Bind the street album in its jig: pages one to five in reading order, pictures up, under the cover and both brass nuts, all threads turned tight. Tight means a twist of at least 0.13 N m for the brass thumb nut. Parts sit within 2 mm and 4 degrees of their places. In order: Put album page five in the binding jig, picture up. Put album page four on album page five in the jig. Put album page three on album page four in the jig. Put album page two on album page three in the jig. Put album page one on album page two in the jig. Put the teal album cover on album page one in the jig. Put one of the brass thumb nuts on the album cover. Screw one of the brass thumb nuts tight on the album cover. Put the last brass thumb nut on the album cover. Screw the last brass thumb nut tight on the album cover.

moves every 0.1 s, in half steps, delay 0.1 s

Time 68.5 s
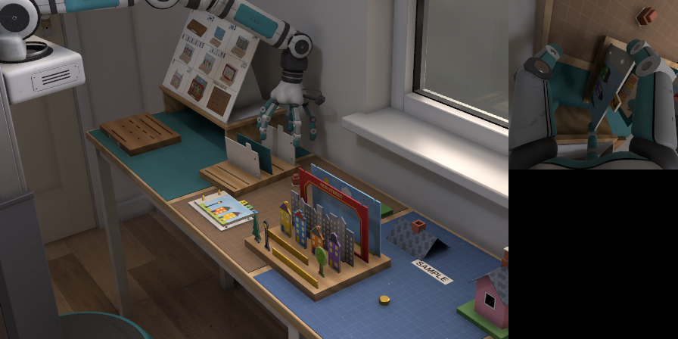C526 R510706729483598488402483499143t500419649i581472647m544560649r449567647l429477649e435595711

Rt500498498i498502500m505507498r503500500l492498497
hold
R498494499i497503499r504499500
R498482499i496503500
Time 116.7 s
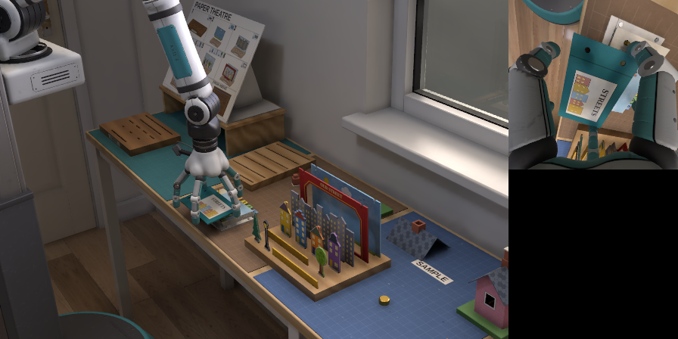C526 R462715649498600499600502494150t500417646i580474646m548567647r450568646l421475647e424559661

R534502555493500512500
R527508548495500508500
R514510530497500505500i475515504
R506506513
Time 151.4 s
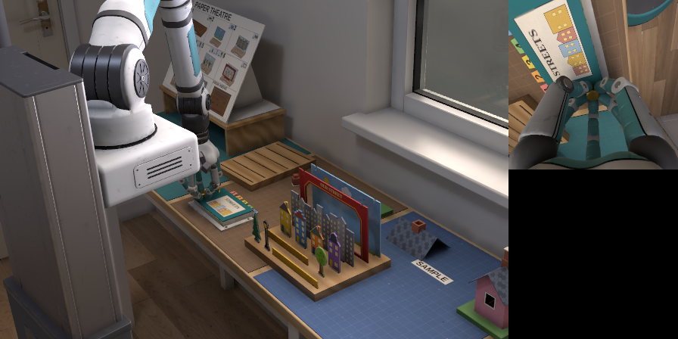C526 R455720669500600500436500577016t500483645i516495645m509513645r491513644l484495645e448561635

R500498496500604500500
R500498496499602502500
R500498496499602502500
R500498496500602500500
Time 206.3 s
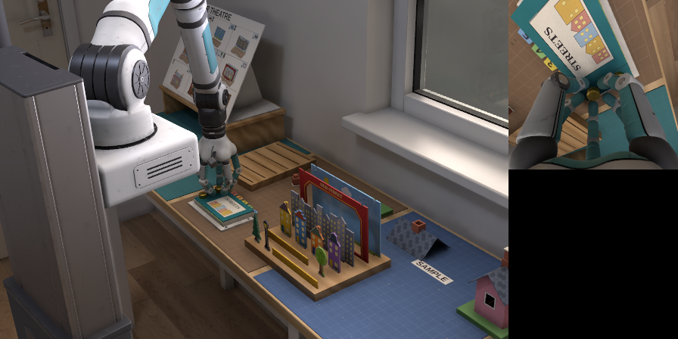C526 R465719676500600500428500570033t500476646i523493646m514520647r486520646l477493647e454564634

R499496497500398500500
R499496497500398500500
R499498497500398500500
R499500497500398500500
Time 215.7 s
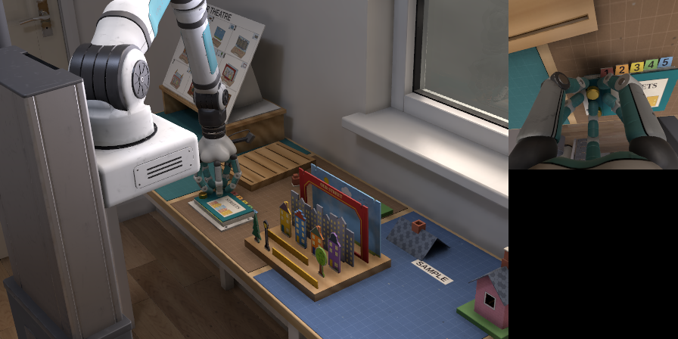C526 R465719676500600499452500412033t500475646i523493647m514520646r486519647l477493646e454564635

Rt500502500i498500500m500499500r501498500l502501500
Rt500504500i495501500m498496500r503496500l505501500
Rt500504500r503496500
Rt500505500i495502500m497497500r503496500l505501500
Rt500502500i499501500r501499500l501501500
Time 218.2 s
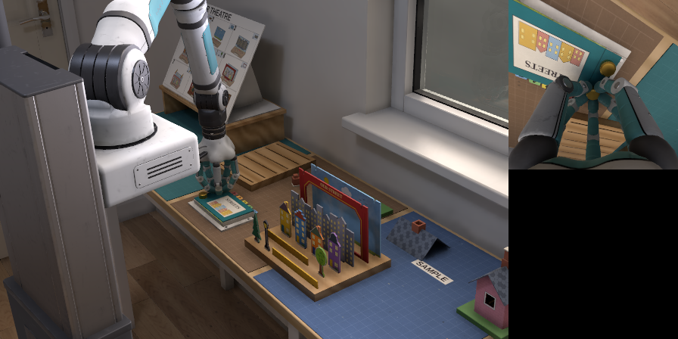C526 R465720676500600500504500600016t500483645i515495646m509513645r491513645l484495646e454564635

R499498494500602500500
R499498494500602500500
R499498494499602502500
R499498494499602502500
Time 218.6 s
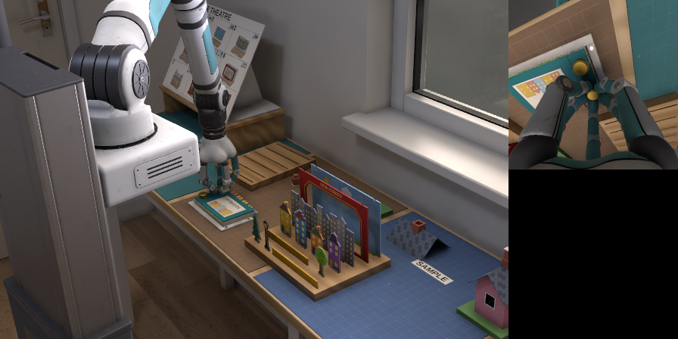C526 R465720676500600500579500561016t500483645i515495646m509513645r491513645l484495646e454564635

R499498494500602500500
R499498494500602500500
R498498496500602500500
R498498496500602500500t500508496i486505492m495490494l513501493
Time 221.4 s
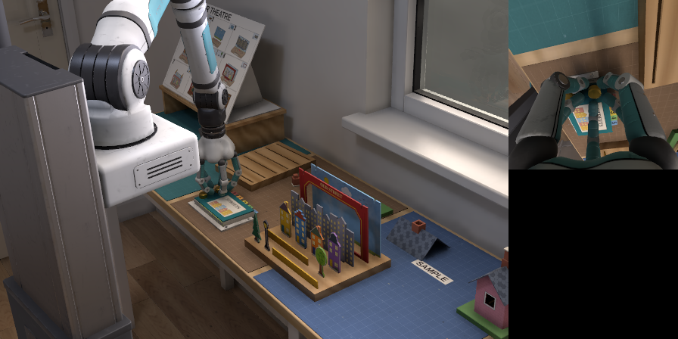C526 R465719675500600500589499454033t500475646i523492646m514520646r486520646l477493646e453564634

R501498498500398500500
R499498497500398500500
R499498497500398500500
R499498497500398500500
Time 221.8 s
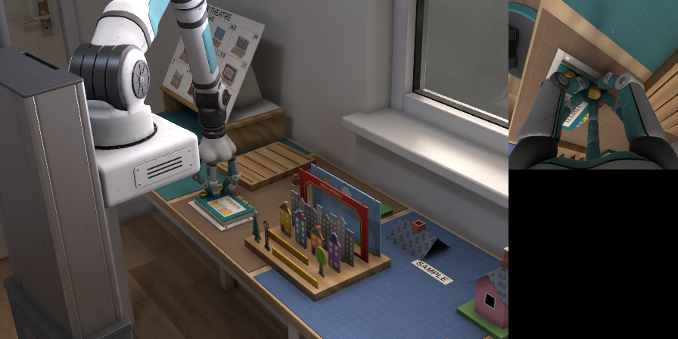C526 R465719676500600500595500530033t500475646i524492646m514520646r486520646l477493646e454564634

R499498497500398500500
R499498497500398500500
R501498498500398500500
R501498498500398500500
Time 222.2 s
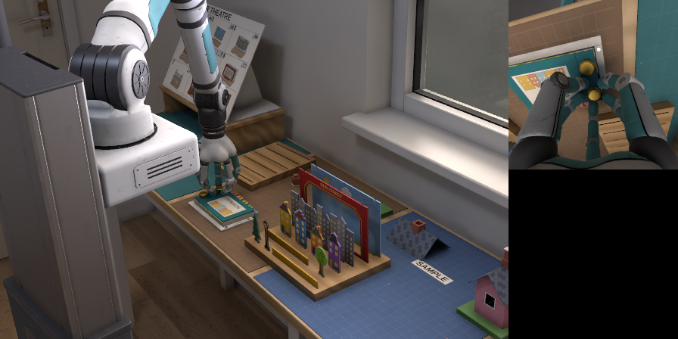C526 R465719675500600500538500592033t500475646i524492646m514520646r486520646l477493646e454564634

R499498497500398500500
R499498497500398500500
R499498497500398500500
R499498497500398500500
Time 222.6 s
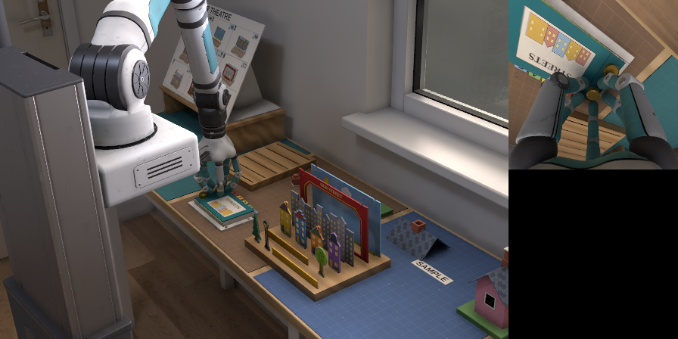C526 R465719676500600500471500596033t500475646i523493646m514520646r486520646l477493646e454564634

R499498497500398500500
R499498497500398500500
R499498497500398500500
R499496497502398501500
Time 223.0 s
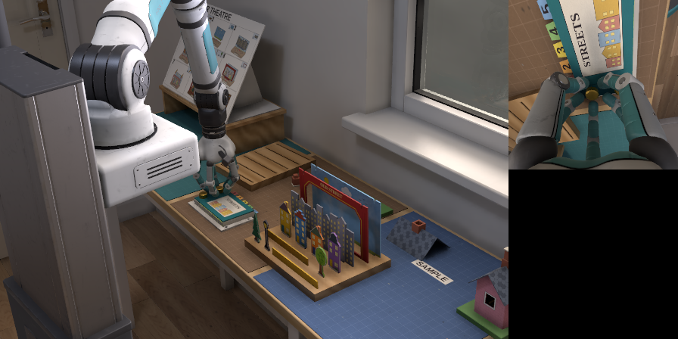C526 R465719675500600499412500548033t500475646i523492646m514520646r486520646l477493646e454564635

R499498497502398501500
R501500498501398498500
R501500498501398498500
R499498497500398500500
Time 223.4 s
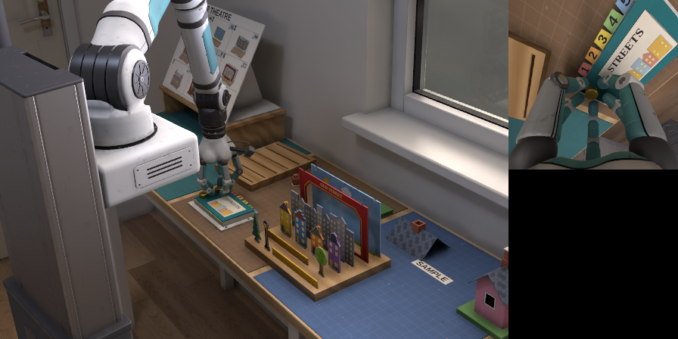C526 R465719675500600500404500472033t500475646i523492646m514520646r486520646l477493646e454564635

R499498497500398500500
R499498497500414500500
R499498497500454500500
hold
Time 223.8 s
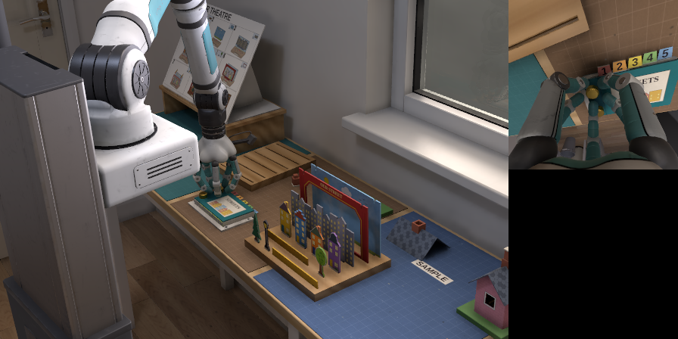C526 R465719676500600500450500413032t500475646i523492646m514520646r485519646l477493646e453564635

Rr500502501
hold
Rt500502500i498501500m499498500r501500501l502501500
Rt500504500i496501500m497496500r503498500l504501500
Rt500504500r503497500l505501500
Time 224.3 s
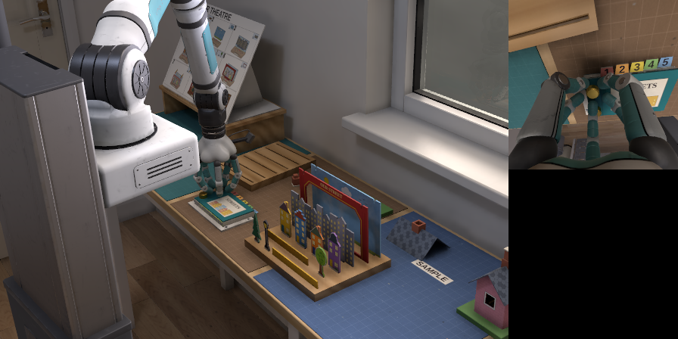C526 R465719675500600500452500412029t500477646i522493646m513518647r486518646l479493647e453564635

Rt500504500i496502500m497496500r503497500l505501500
Rt500501500i499501500m499499500r501499500l501500500
Rt500506497i491503495m494492495r506493495l509503495
Rt500511494i485505491m491487491r509487491l515505491
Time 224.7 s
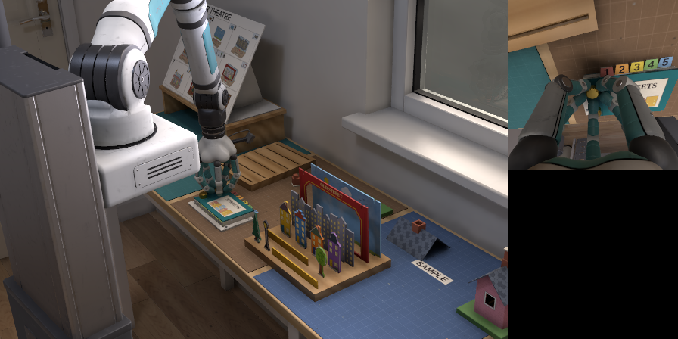C526 R465720675500600500452500412020t500480646i518494646m510514646r490515645l483494646e453564635

Rt500509495i488504493m493490493r507490493l512504493
R501498498502516501500t500509495i488503494m494491494l513503492
R501498498502556501500r505492495l514503492
R499498497500588500500t500510495i487503493m493491493
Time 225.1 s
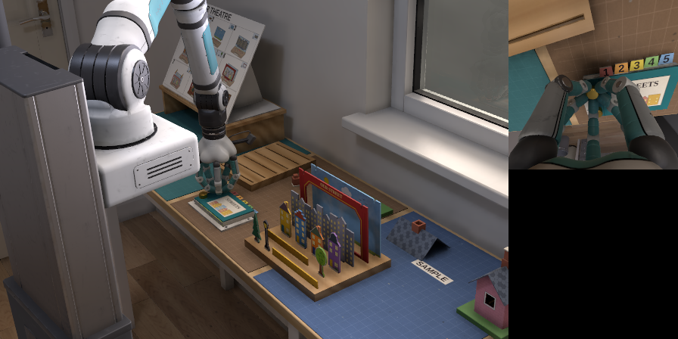C526 R465720676500600500436500423015t500482645i516496645m509512644r492512643l484496645e454564635

R499498497500600500500i486503492m493490492r506490493l515503491
R500498496500602500500t500513493i484504490m491487491r508488492l518503489
R500498496500602500500t500514492i482504489m490486490r509486490l521504487
R500498496500602500500
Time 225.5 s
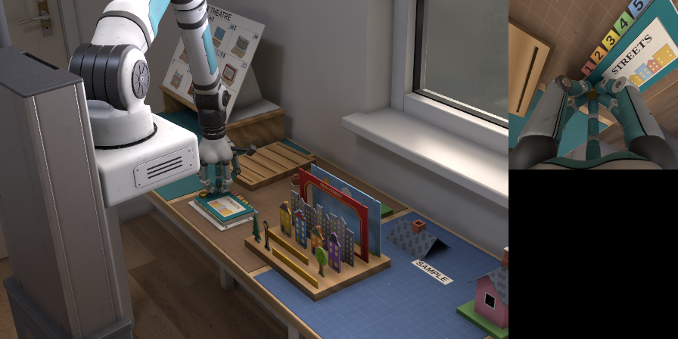C526 R465720676500600500401500489015t500482645i516496644m508512644r492512643l484496645e454564635

R500498496500602500500l521503487
R501498494500602500500
R501498494499602502500
R501498494499602502500
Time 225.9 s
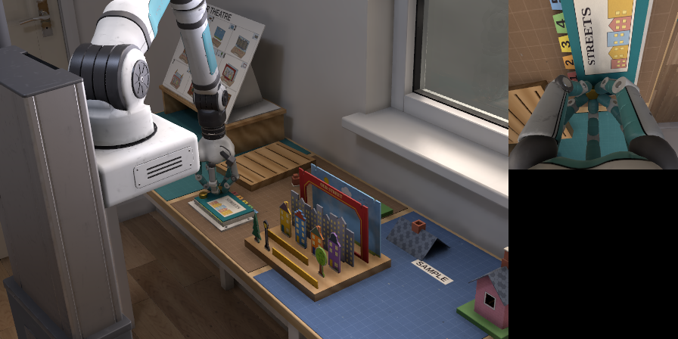C526 R465720676500600501422500562015t500482645i516496644m508512644r492512643l484496645e454564635

R501498494500604500500
R500498493500604500500i482502490l521502487
R500498493499602502500
R500498493499602502500
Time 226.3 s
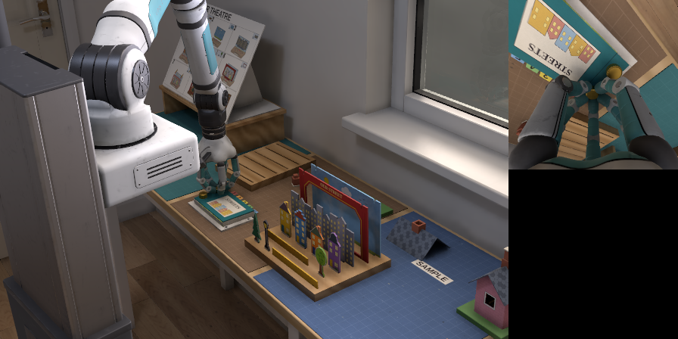C526 R465720676500600501489499599015t500483645i516496644m508512644r492512643l484496645e454564635

R500498493498602499500
R498498492498602499500
R498498492500602500500i482503489r507486491l520501488
R498498492500602500500
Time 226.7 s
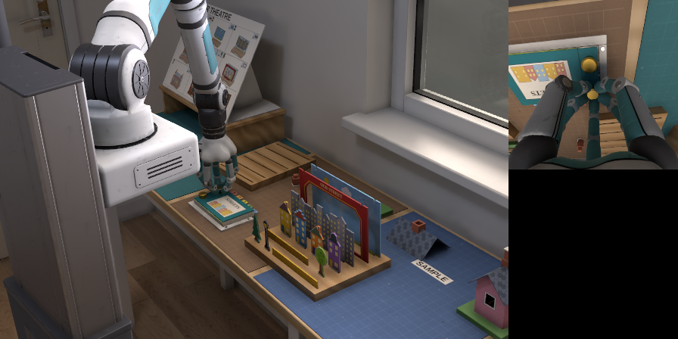C526 R465720676501600500554500584015t500482645i516494645m509511644r493513643l484496645e453564635

R497500493499602502500
R499500494499602502500i483505489r505484491
R499498494500604500500i485508490m486489489r502483491l520501488
R499498494500604500500t500512493i486511490m483491489r502482491l520497488
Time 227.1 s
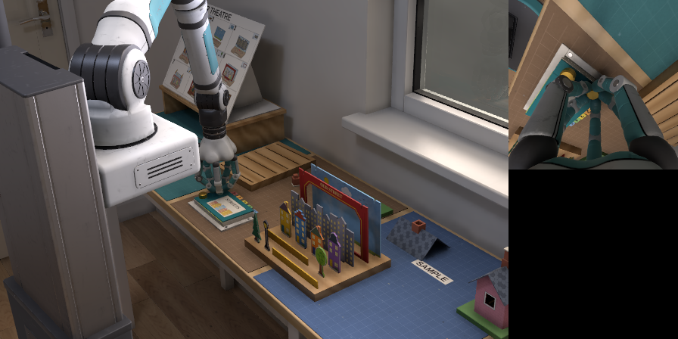C526 R465720676500600500599500513015t500483645i513489644m513509644r495514643l485499644e454564635

R498498496500588500500t500508496i491506495m491493494r503491495l513497494
R499504494500548500500t500499501i501500501m501500501r500499500l500501500
Rt500495502i502499501m503501501r500502500l498501501
Ri503499501m502502501r499502500l497501501
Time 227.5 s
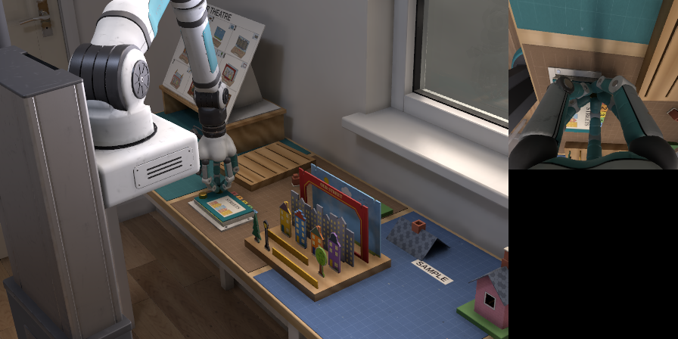C526 R465719676500600500596500473012t500485644i512491643m512507643r496513643l486498643e454563634

R498504496t500496501i503499501m502503501r498502501l496500501
R498504496t500497501m502503502r498502501
Rt500497501i503499501m504505502r497504501l494498502
Rt500498500i503499500m504505502l495498501
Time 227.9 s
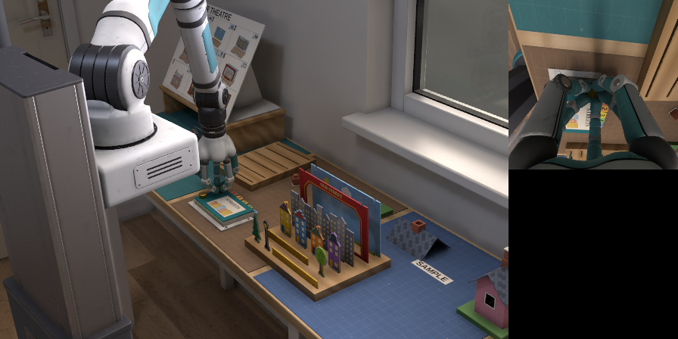C526 R465719676500600500596500472019t500480645i515490644m514509644r494515643l482498644e453564634

Ri502499500m503505502r497503501
Rm501502500r499501500l499500500
Rt500500502i502505502m495504502r495500503l500497502
Rt500501502i501505502m494502501r497498503l502497502
Rt500502501m495500501l503498501
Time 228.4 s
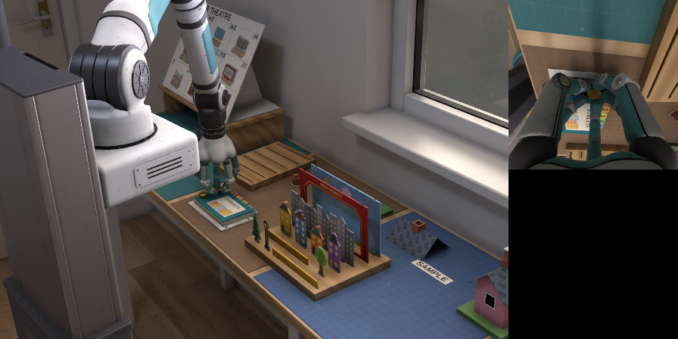C526 R465720675500600500596500473025t500479645i518490645m516514645r491518644l479496645e453564635

Rt500505500i497502500m496497500r501496500l504501500
Ri496502500m497497500r503495500l505502500
Rt500503498i495502497m496495497r503495497l505502497
Rt500507495i488504493m493490492r507490493l511503493
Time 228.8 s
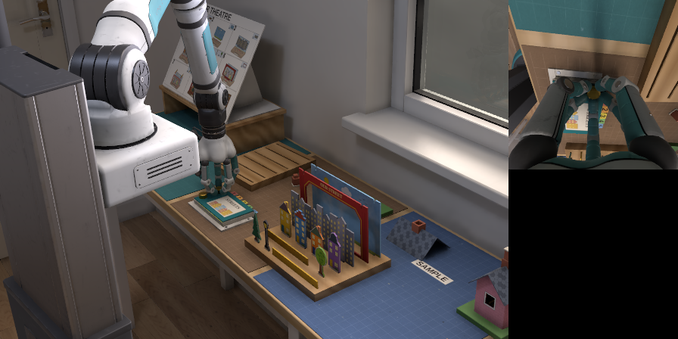C526 R465719676500600500596500473019t500483647i517494647m510515647r490514647l483495647e453564635

Rt500508495m493489492
R499498497500510500500i488504493m493490493r507491493l510503494
R499498497500536500500t500510494i484505490m491487491r509488491l513505492
R499500497500556500500t500511494i484506490m490487490
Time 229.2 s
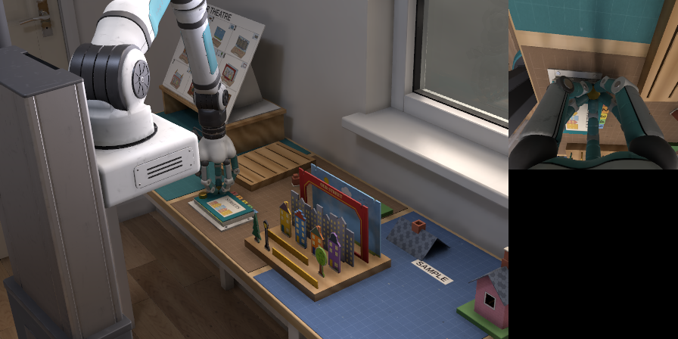C526 R465720676500600500595500470017t500483645i516494646m510513645r491513645l485495645e454564635

R499500497500562500500i484507490m488487490r509487491l514504492
R499498497500564500500t500511494i484508490l515501492
R500498496500564500500t500512493i484510489m484488489r508484490l517499491
R500498496500554500500t500514491i483513487m482487486r507481487l520497488
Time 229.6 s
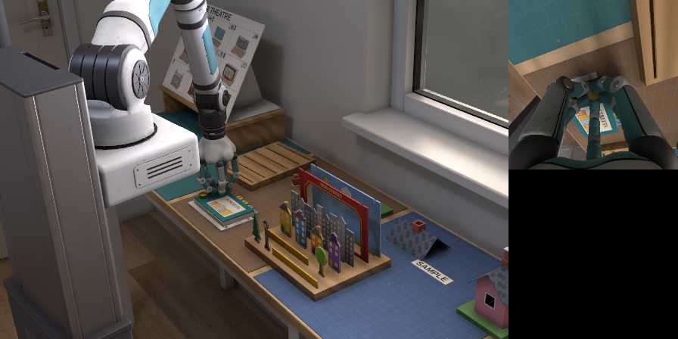C526 R465720676500600499573500431016t500484645i514491645m513510645r494514645l485499644e454564635

R499498497500530500500t500516490i481516485m480485484r506479486l522496487
Rt500517489i481518484m479485483r506478485l523495486
Rt500518489i480519483m478485483r505477485l524494486
Rr505476485
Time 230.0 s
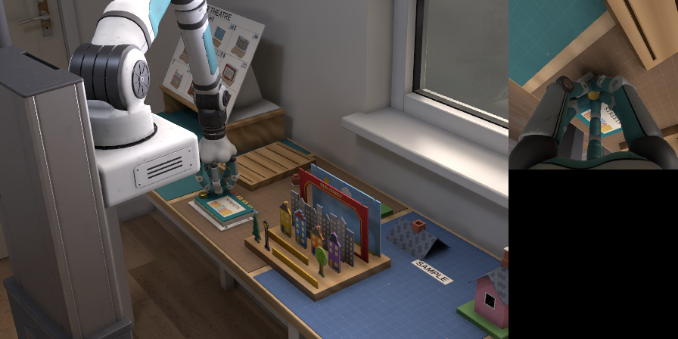C526 R465720676500600499554500416015t500484645i513490644m513510645r495514644l485500644e454564635

Rt500511494i486508491m486490491r504485492l516497492
Rt500502499i498502499m498498499r501497499l502504499
Rt500499500i500499500m501500500r500500499l498506500
Rt500499500i501500500r500500499l498505499
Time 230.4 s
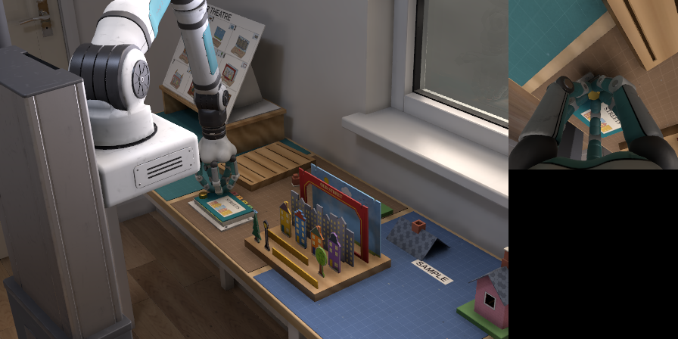C526 R465720676500600499554500416017t500483645i514489645m513511645r495515645l485494645e454564635

Rm500500499r499500499l499503499
Rt500499500i501501500m500501500l499502499
Rt500496500i504500500m501504500r497502500l496501500
Rt500493500i508501500m501507500r493505501l493498500
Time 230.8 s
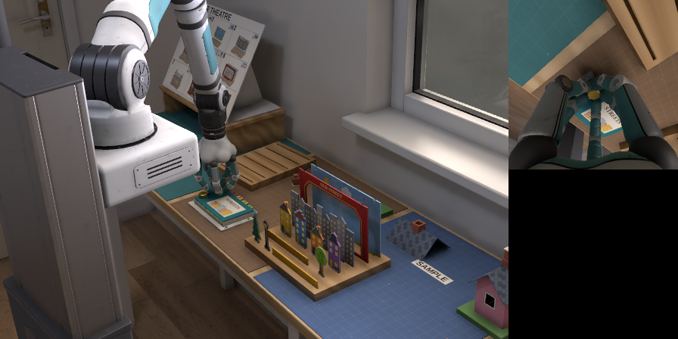C526 R465720676500600499553500415020t500481646i515488645m515512645r494516644l483498644e454564635

Ri510502501m501509501r493504502l494496502
Rt500497501i507503502r494503502l496495502
R501492498t500497501i506502502m501505502r496503502l496496502
R499480497t500494500i509500501m503506501r494506501l492495501
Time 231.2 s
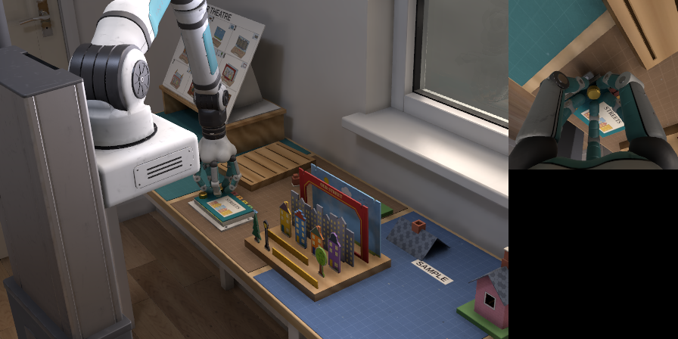C526 R465719675500600499553499415034t500475646i524491646m516520646r486521646l476494646e454564635

R499466497t500497500i504500500m502503500r496503500l496497500
R499450497t500495500i504499500m503504500r496504500l495498500
R499438497t500493500i505498500m504506500r496505500l494498500
R501432498t500490500i508497500m506508500r494508500l491497500
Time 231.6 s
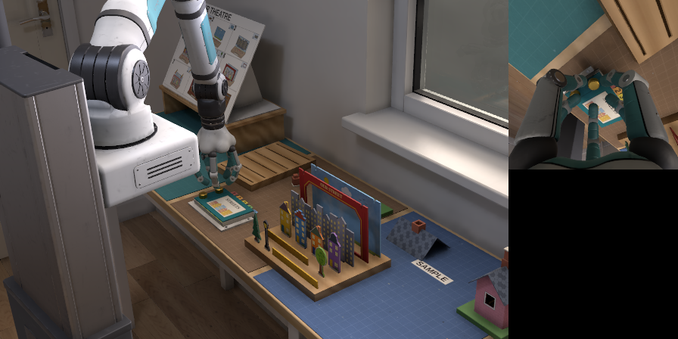C526 R465709676500600500553500415048t500468646i530491646m519526646r481526646l470490646e452556631

R499428497t500489500i510496500m506509500r493509500l489497500
R501426498t500489500i511496500m507509500r493509500l489496500
R499428497t500489500i512496500m507510500r493509500l489496500
R499428497500500500500t500489500i512496500m507510500r493510500l489496500
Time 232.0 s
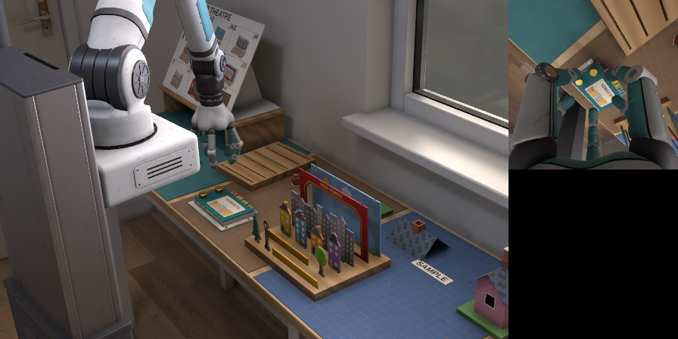C526 R465696675500600500553500415071t500456646i541487647m525535646r475535647l459487646e451547625

R499440497t500489500i511496500m507510500r493510500l489496500
R501468498t500489500i511496500m507510500r493510500l488496500
Rt500489500i511497500m507510500r493510500l488496500
Rt500491500i510497500m506508500r494508500l490497500
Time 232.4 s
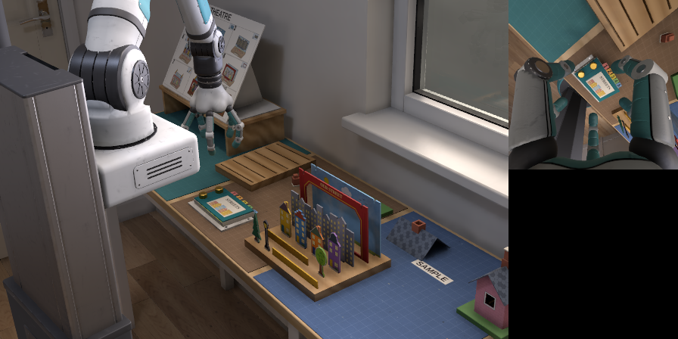C526 R465686675500600500553500415099t500442646i554482647m534547647r466547647l446482647e449540619

R499498497
hold
hold
hold
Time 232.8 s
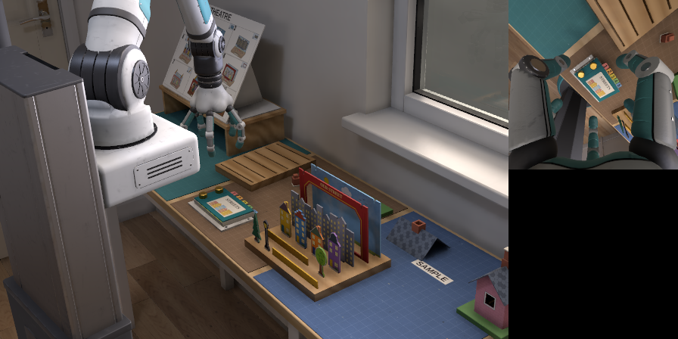C526 R465686675500600500553500415114t500435646i562480647m538553647r462553647l438480647e449540619

hold
hold
hold
hold
